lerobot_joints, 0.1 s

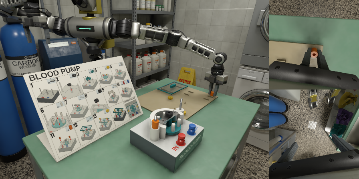R joints 122 52 -90 128 -59 97 -102, 295 -172 314, 0 0 -100, 0 100 0, 110. L joints 110 116 -125 45 96 -72 -107, 19 762 26, 0 0 -100, 60 80 0, 19. Torso joints 478. Base. Camera 1026 580 440, -88 -26 -40, -29 96 1
{"right_j1.pos": 121.6, "right_j2.pos": 52.4, "right_j3.pos": -89.9, "right_j4.pos": 128.2, "right_j5.pos": -59.3, "right_j6.pos": 97.4, "right_j7.pos": -102.1, "right_grip.pos": 100, "left_j1.pos": 109.9, "left_j2.pos": 116.3, "left_j3.pos": -124.5, "left_j4.pos": 44.7, "left_j5.pos": 95.6, "left_j6.pos": -72.1, "left_j7.pos": -106.9, "left_grip.pos": 17, "t1.pos": 477.8, "forward.pos": 0.0, "left.pos": 0.0, "turn_left.pos": 0.0}

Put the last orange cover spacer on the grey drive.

{"right_j1.pos": 121.6, "right_j2.pos": 52.5, "right_j3.pos": -89.9, "right_j4.pos": 128.2, "right_j5.pos": -59.3, "right_j6.pos": 97.5, "right_j7.pos": -102.1, "right_grip.pos": 100, "left_j1.pos": 108.1, "left_j2.pos": 116.8, "left_j3.pos": -122.4, "left_j4.pos": 45.8, "left_j5.pos": 95.4, "left_j6.pos": -72.7, "left_j7.pos": -106.5, "left_grip.pos": 0, "t1.pos": 477.8, "forward.pos": 0.0, "left.pos": 0.0, "turn_left.pos": 0.0}
